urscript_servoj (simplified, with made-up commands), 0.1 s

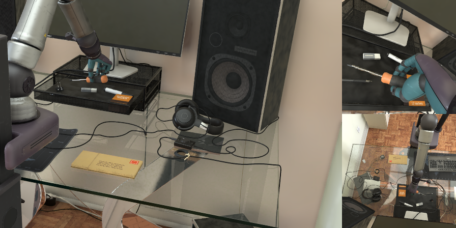R joints 7 32 8 105 -43 6 55, 611 19 173, 5 15 -99, 98 -20 2, 22, tips 16 26 124, 24 62 125, 7 65 126, -10 42 56, -22 42 51. Torso joints 730. Camera -993 -785 796, 88 26 -39, 32 -94 9
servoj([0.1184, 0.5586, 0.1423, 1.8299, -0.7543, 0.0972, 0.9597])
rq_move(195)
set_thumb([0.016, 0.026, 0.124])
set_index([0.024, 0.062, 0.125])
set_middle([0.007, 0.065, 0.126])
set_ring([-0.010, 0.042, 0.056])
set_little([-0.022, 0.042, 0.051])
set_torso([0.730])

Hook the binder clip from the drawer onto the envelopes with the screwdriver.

servoj([0.0940, 0.6626, 0.1816, 1.7045, -0.7090, 0.1447, 0.9130])
rq_move(234)
set_thumb([0.018, 0.054, 0.114])
set_index([0.022, 0.048, 0.121])
set_middle([0.006, 0.050, 0.120])
set_ring([-0.011, 0.043, 0.056])
set_little([-0.021, 0.041, 0.051])
